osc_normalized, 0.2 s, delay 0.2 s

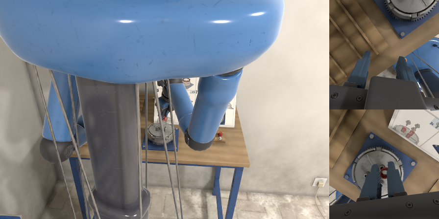R 450 116 128, 18 29 -94, 89 -46 2, 16. L 286 215 144, 34 0 -94, -45 -88 -17, 50. Base. Camera -590 -348 920, 76 33 -56, 41 -91 1

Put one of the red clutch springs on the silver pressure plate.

[0.000, 0.002, -0.002, -0.002, 0.004, 0.008, 1.00, 0.000, 0.000, 0.000, 0.000, 0.000, 0.000, -0.06, 0.000, 0.000, 0.000]
